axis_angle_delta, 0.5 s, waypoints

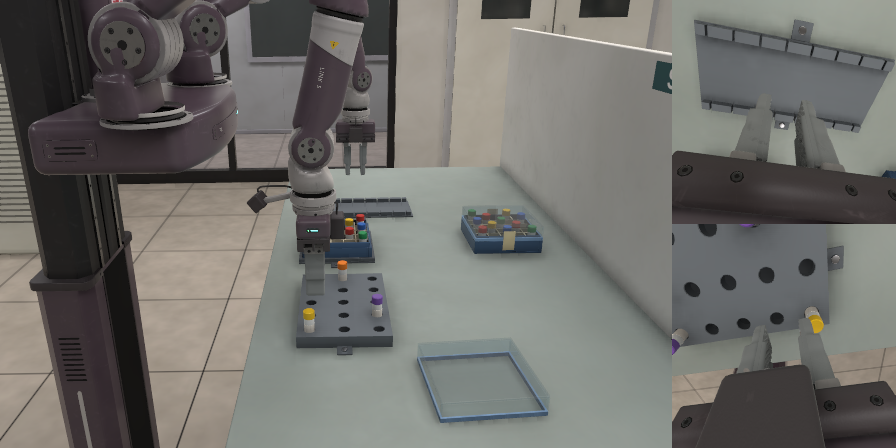R 300 -201 88, 0 2 -100, 0 -100 -2, 29. L 387 396 106, -1 -1 -100, 100 -1 -1, 26. Base. Camera 330 -1056 510, 0 94 -35, 100 -1 -1

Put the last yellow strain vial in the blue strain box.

right position: -1.1 -3.4 -3.4; rotation: -1.00 0.05 -0.06 0.9
left position: 0.0 0.0 0.0
base: 0.0 0.0 0.0
